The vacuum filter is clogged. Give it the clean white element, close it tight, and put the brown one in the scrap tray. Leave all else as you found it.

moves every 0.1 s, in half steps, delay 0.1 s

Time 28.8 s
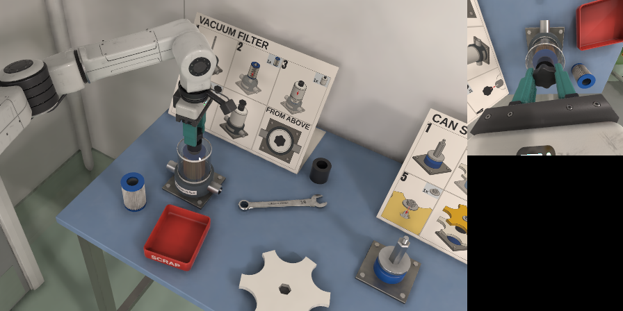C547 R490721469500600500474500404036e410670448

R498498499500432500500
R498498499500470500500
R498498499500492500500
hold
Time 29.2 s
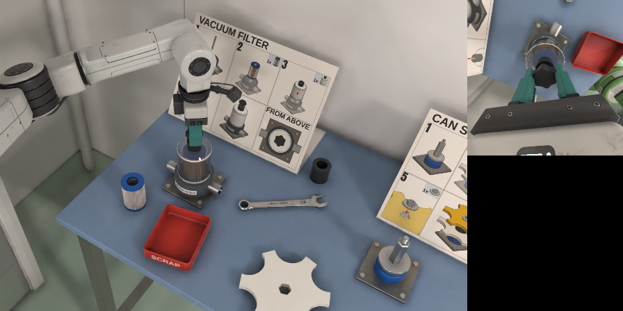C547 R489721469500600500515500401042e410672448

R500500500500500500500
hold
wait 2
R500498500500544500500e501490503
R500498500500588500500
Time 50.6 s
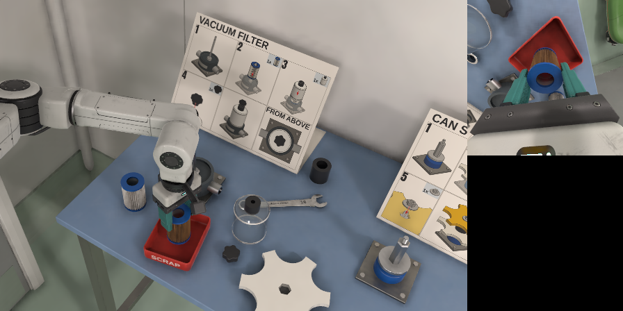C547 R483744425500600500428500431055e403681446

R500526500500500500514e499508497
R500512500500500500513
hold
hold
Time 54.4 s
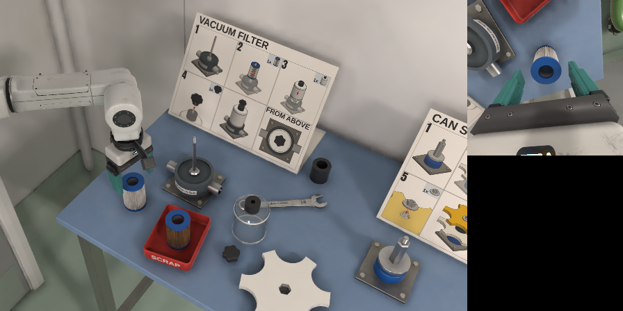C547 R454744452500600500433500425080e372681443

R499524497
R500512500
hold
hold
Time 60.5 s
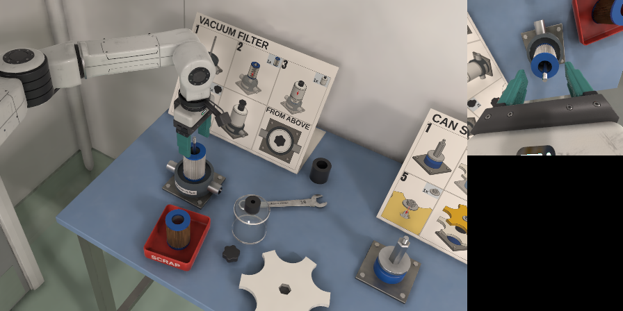C547 R490724469500600500448500415068e409663449

R555454447
R573480427e566486487
R584494416e576494480
R588498411e583496475
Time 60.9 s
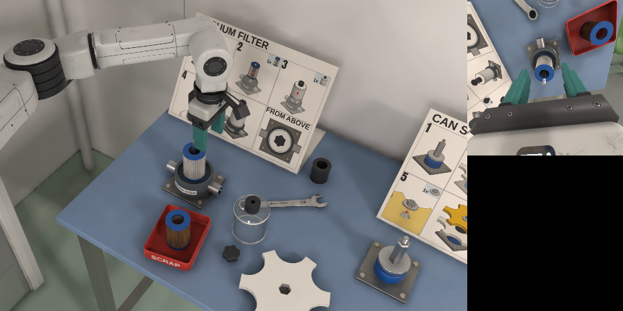C547 R500713458500600500448500415057e418658448

R591500410e583498468
R580510419
R565528434
R543554455
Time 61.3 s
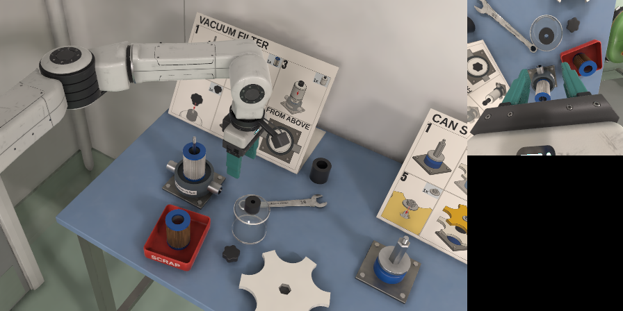C547 R518714440500600500448500414057e436658441

R523574477
R508574492e506538492
R501554498e502524496
R500530500
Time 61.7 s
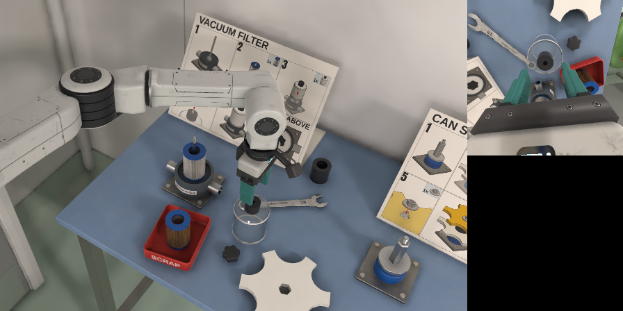C547 R524727434500600500448500414057e442665437

hold
hold
hold
R500514500
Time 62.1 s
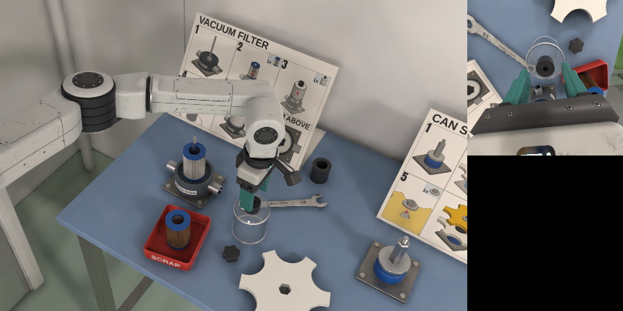C547 R525731434500600500448500415057e442667437

R498528499500500500470
R499536497
R500530500
R500520500
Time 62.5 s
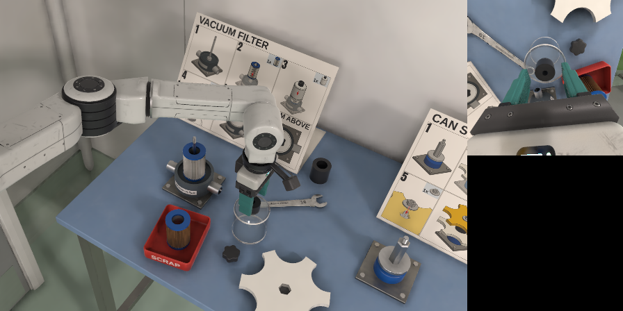C547 R524736434500600500448500414055e442670436

hold
hold
hold
hold
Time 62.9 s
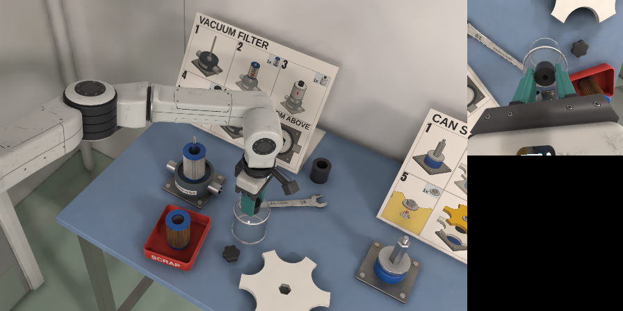C547 R524739434500600500448500415035e442671436

R500486500
R500468500500500500490
R500436500e499464508
R499410497e498450510
R501388498e496440509
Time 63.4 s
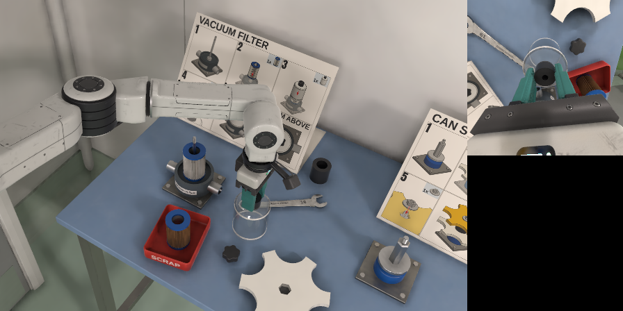C547 R524732434500600500448500415035e442668437

R498378499e497436507
R492374509e494430508
R481376520e485432509
R461392540e467444516
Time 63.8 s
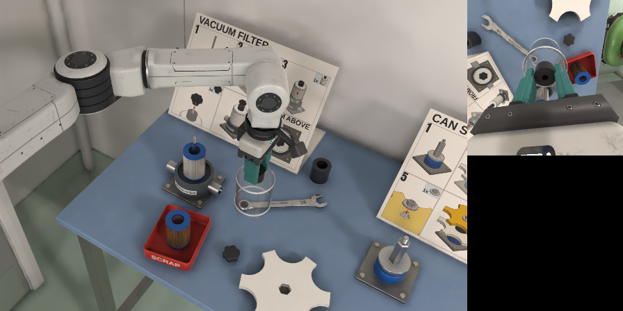C547 R524708434500600500448500415035e441654439

R441414557e449456524
R425444574e431472529
R414470583e422484530
R410488588
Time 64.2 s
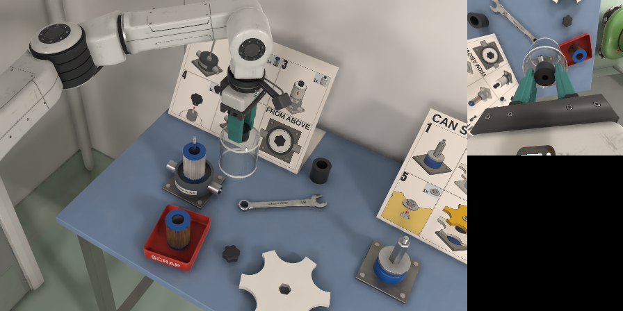C547 R512689446500600500448500415035e431645443

R413500587
R424516576
R439540561
R463572536e464536508
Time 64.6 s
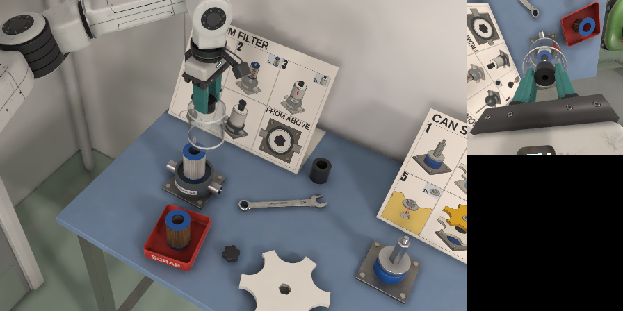C547 R495689464500600500448500415035e415646448

R481596518e476546505
R493600506e488554502
R498584499e494546499
R501562498e496530498
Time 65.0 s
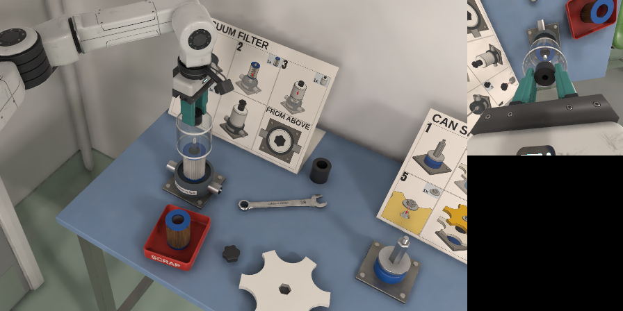C547 R489707469500600500448500415035e409655450

R500538500e496520498
R500518500
hold
hold
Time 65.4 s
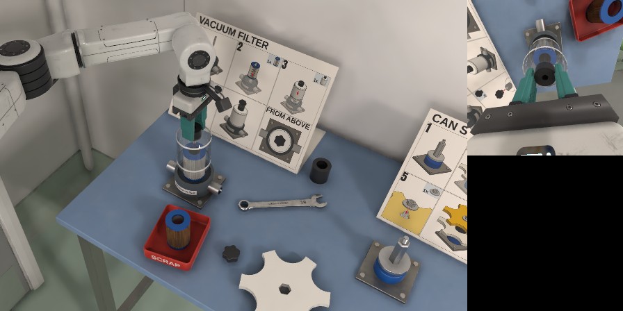C547 R489717469500600500448500414035e409660449

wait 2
R500502500
R500508500
R501510498
R501510498
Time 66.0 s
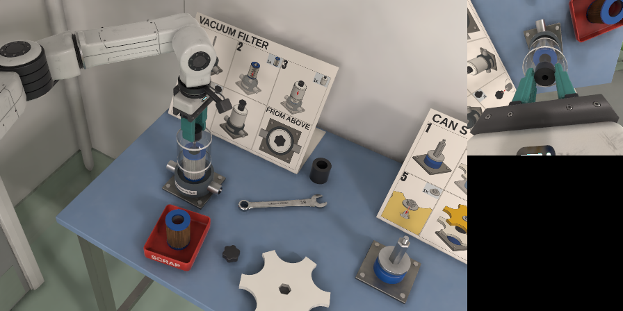C547 R489718469500600500448500415035e409661449

R500510500
R500510500
R498508499
R498508499
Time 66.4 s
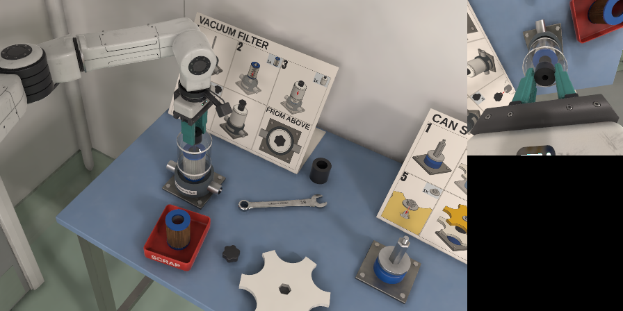C547 R489721469500600500448500415035e409662449

R500508500
R500510500
R501510498
R500510500
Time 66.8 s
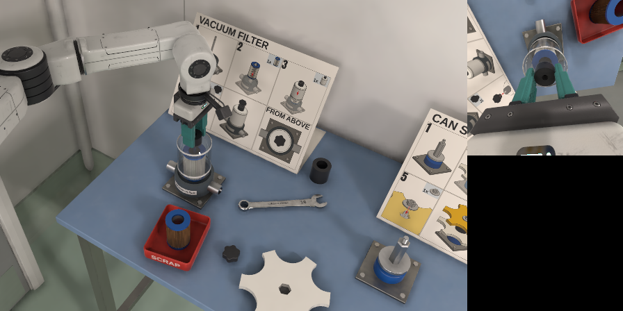C547 R489723469500600500448500415035e409664449

R500510500
R500510500
R500508500
R500508500
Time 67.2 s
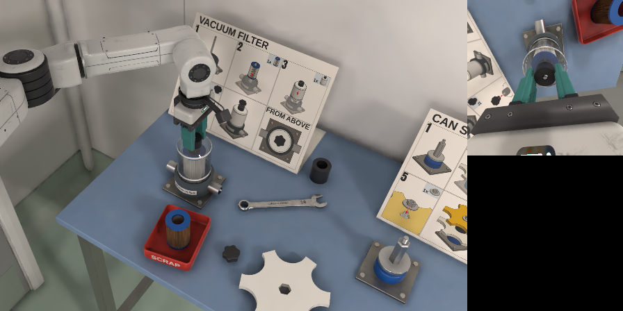C547 R489725469500600500448500415035e409665449

R498510499
R499510497
hold
hold
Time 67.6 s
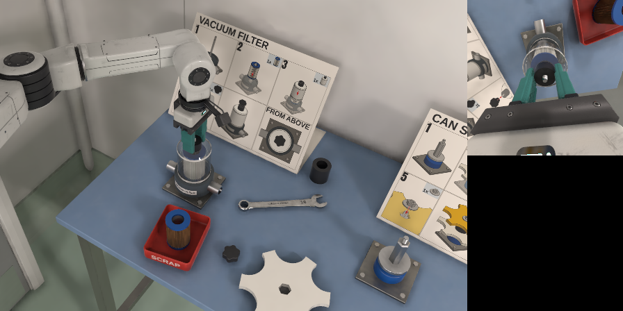C547 R489728469500600500448500415035e409667449

R500500500
hold
R500500500500500500514
R500500500500500500513
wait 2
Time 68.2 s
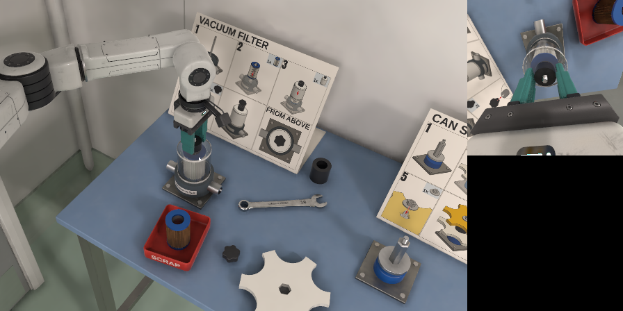C547 R489728469500600500448500415043e409667449

hold
hold
R500492500500502500510
R500480500
R502460496500502500500e497474503
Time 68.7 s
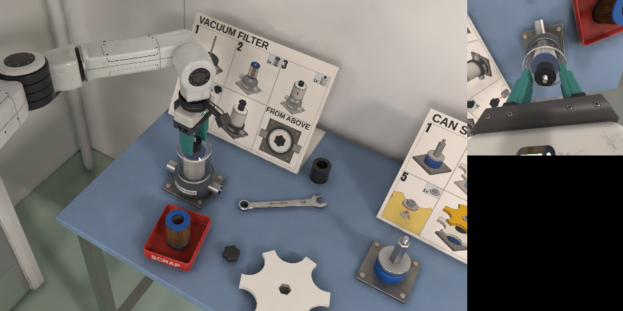C547 R489727469500600500448500415048e409666449

R503440493500504500500e498464504
R509440478500506500500e501464503
R520458454500506500500
R534480425500508500500
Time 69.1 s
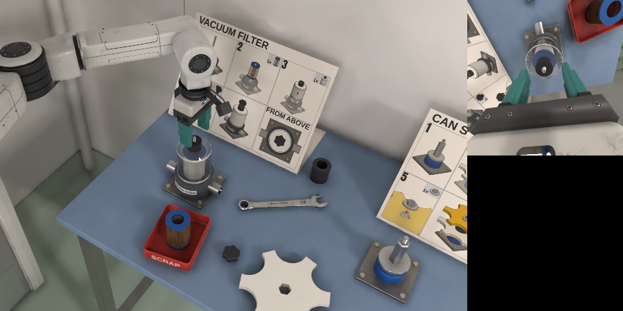C547 R490717467500600500445500416058e410660449

R544492403500510500500
R549498390500510500500
R551500385500510500500e553500488
R553508386498512499500e559504484
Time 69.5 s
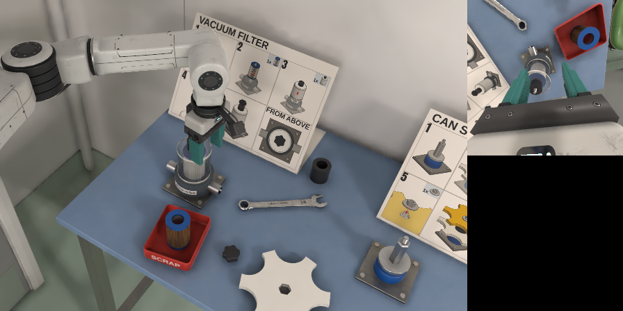C547 R499714448500600500440500420058e416660448

R550520389498512499500e561512480
R546544398500512500500e560528476
R540570413500512500500e552542475
R529594436500512500500e541548476
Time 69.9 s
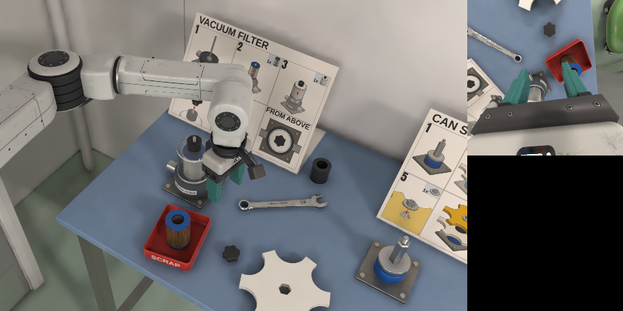C547 R509719425500600500433500425058e429663444

R517610460500510500500e525558478
R509614480498508499500e510562481
R503606493498508499500e503556484
R500582500
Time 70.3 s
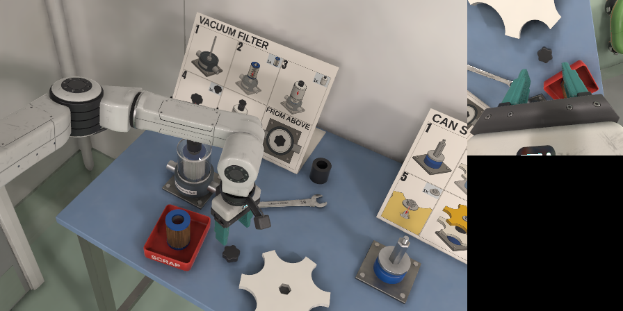C547 R514741415500600500428500431058e435674439

R501554498501504498500
R500528500
R500512500
hold
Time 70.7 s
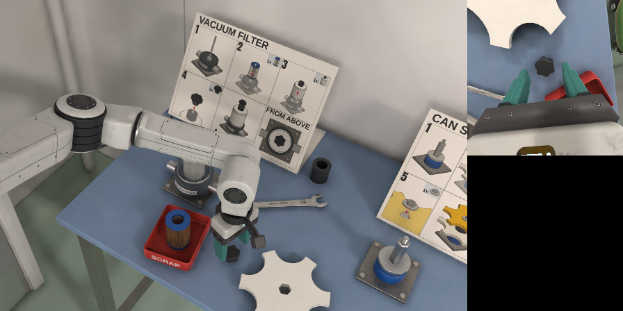C547 R514754415500600500426500433058e435681437

hold
hold
R498506499
R498514499
R500528500
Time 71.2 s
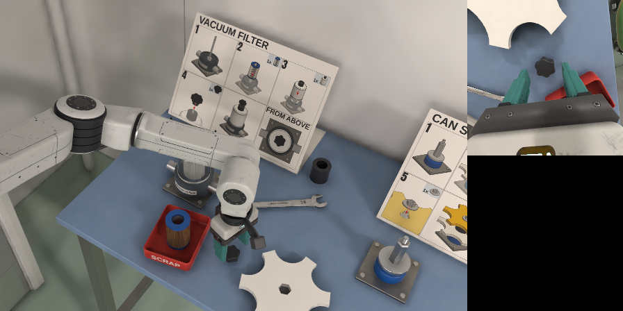C547 R514755415501600500426500433058e435682437

R500536500500498500460
R500534500500498500460
R500522500500500500460
R501510498e505498498
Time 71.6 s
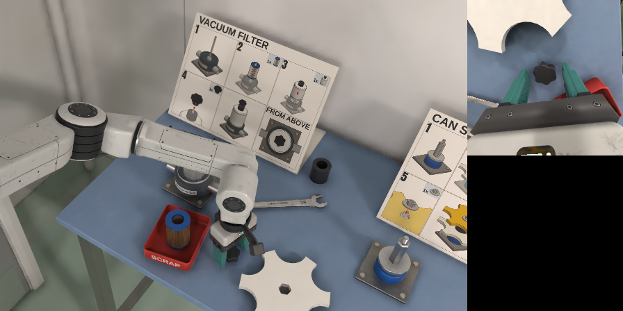C547 R514762415500600500426500432058e435686435

R500502500
R499498502500500500460
R498500499500500500460
R500500500500500500490
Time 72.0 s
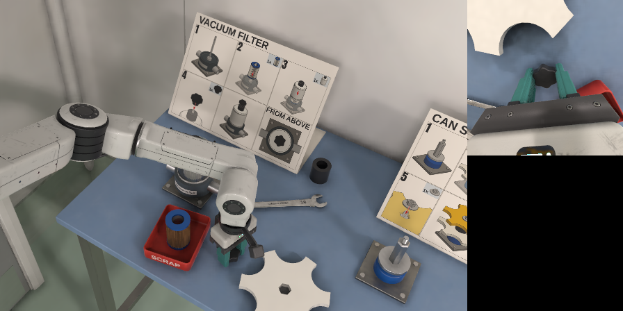C547 R514763415500600500426500433037e436685435

R500500500500500500490
R500500500500500500490
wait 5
R500486500500496500500
R500468500500494500500
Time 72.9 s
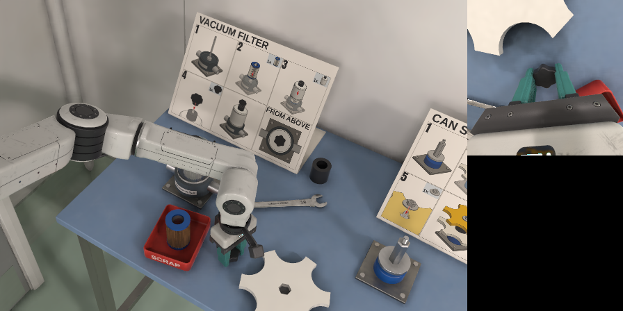C547 R514763415500600500426500433036e435686435

R500438500500490500500
R498414499500486500500e499458517
R500392500500482500500e500444520
R499380502499480502500e501438518
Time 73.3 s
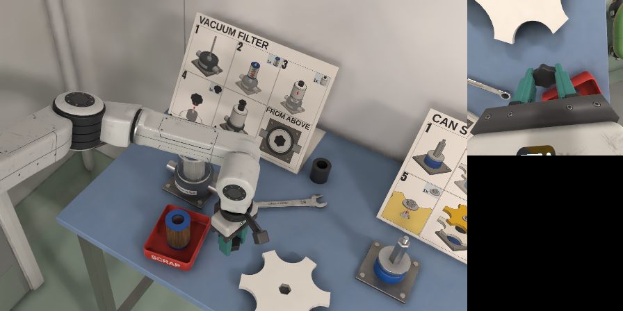C547 R514749415501600500432501426036e435680437

R495374511499476502500e495438517
R489378526500472500500e486442518
R477394549500468500500e471444522
R467412571499466502500
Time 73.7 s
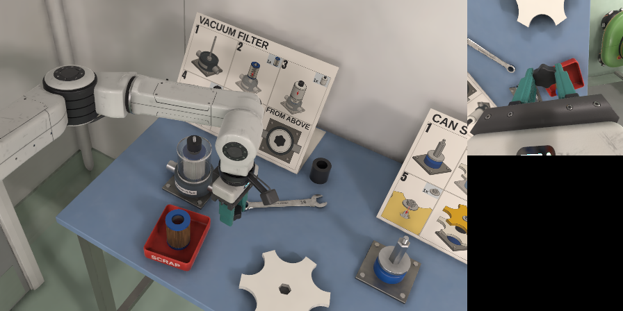C547 R512723419501600500447500415036e433668441

R458438593499466502500
R452462606500466500500
R448484612500466500500e438490519
R448494612500468500500e444492515
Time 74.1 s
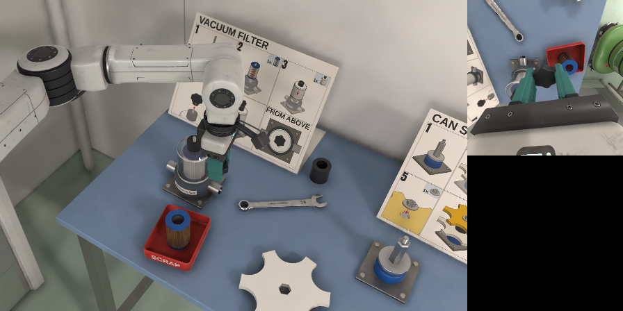C547 R503711439500600499470500405036e423660446

R448498612502470501500e451492512
R452502608502472501500e457498508
R460512589500474500500e472502505
R470522565500478500500
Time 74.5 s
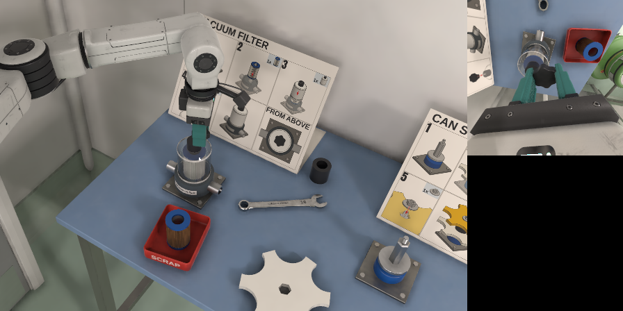C547 R492711462500600499492499400036e412659449

R482530536502486501500
R494530515502492501500
R499520502
hold
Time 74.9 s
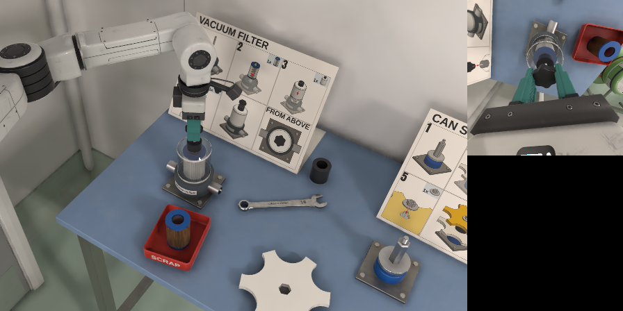C547 R489718469500600500501500400036e409662449

hold
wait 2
R500502500
R502506501
R503508499
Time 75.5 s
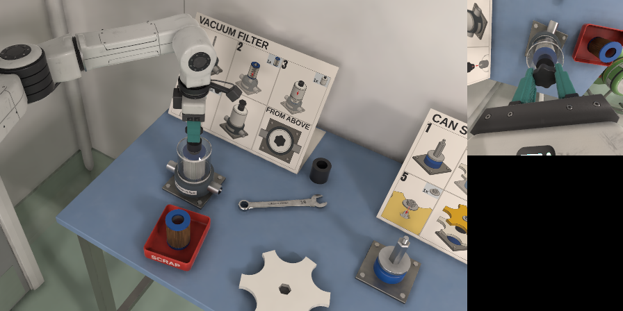C547 R489718469500600500501500400036e409662449

R501508498
R498510499
R498510499
hold
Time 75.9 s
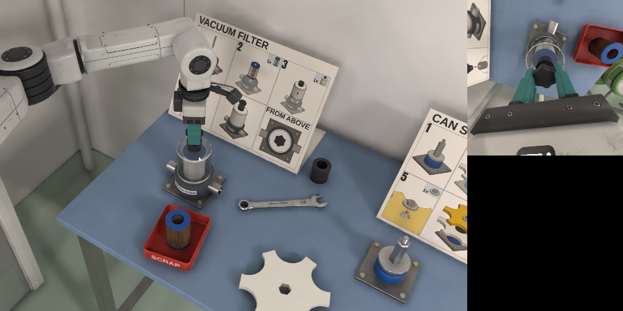C547 R489720469500600500501500400036e410664449

hold
R500500500500544500500
R500500500500590500500e497490501
R500500500500612500500
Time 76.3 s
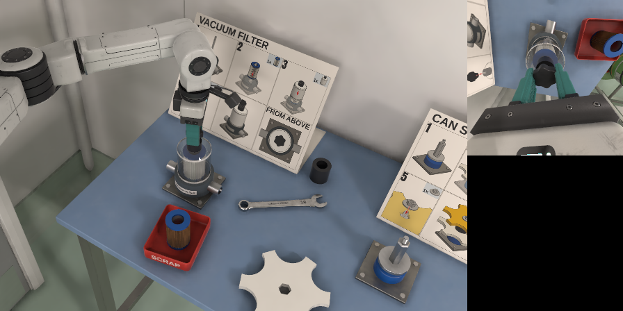C547 R490721469500600500480500402036e410664449

R500500500500614500500
R500500500500612500500e502496501
R500500500500612500500
R500500500500612500500e497490501
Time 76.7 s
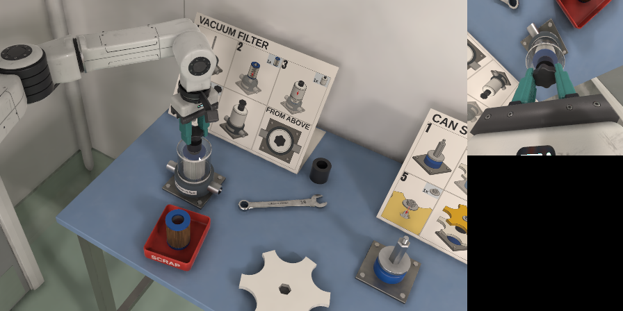C547 R490721469500600500415500448036e409663449

R500500500500614500500
R500500500500614500500
R500500500500612500500e500496500
R500500500500612500500
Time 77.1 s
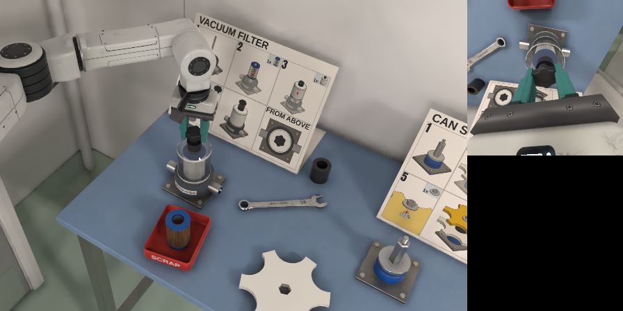C547 R489721469500600500404500527036e409662449

R500500500500614500500
R500500500500614500500e502494501
R500500500500612500500
R500502500500612500500
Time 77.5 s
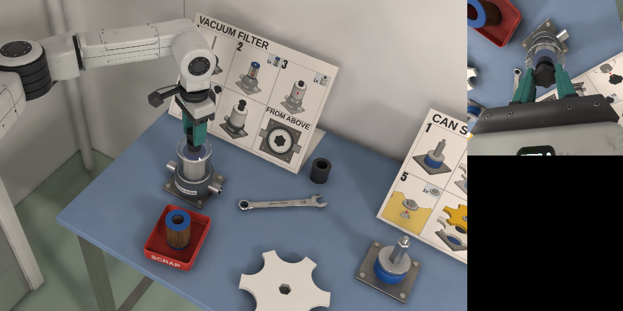C547 R489721469500600500455500589036e409661449

R500502500500614500500e500498500
R500502500500614500500
R500502500500612500500e502492501
R501502498500612500500
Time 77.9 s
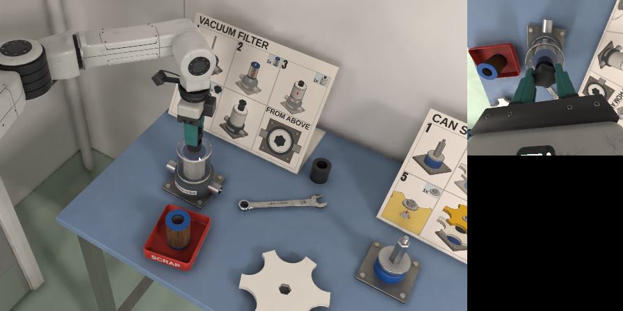C547 R489721469500600500535500594036e409660449

R501502498500614500500
R501502498500614500500e500496500
R501502498500612500500
R500502500500612500500
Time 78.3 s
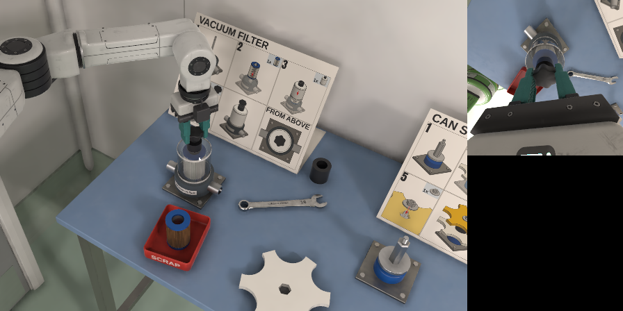C547 R489721469500600500592500538036e409659450

R500502500500614500500e500500500
R501502498500614500500
R501502498500614500500
R501502498500612500500e500496500
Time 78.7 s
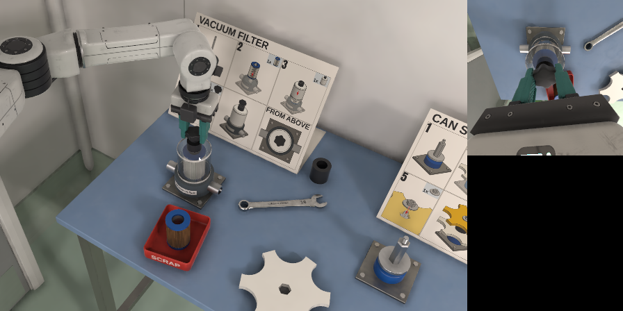C547 R490721469500600500591500458036e409659450

R500502500500606500515
R500502500500570500514
R500502500500530500500
R501502498500508500500
